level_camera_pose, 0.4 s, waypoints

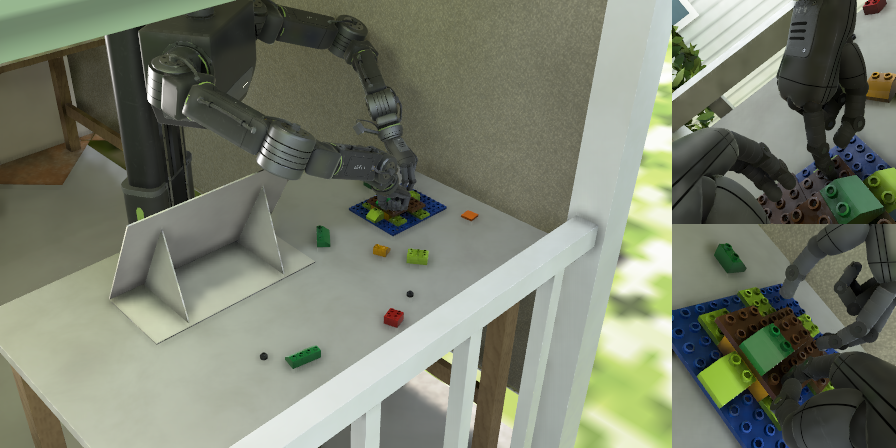R 122 1033 1618, -6 100 -8, 56 10 82, 0, tips 28 65 79, 24 92 102, 5 34 54, -8 32 50, -18 31 46. L 147 1003 1719, -10 99 -9, -66 0 75, 44, tips 13 -11 104, 20 -68 105, 5 -68 105, -8 -34 55, -17 -33 50. Base. Camera 1077, 0 55 84, 100 0 0
R530758654494600492556510582000t500500500i500500500m500500500r500500500l500500500 L537751680490599491434500575044t500500500i500500500m500500500r500500500l500500500 B500500500

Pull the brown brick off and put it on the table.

R530762653491599487556515582000i496474504r500500501 L537751679489599491434500575044l499500499
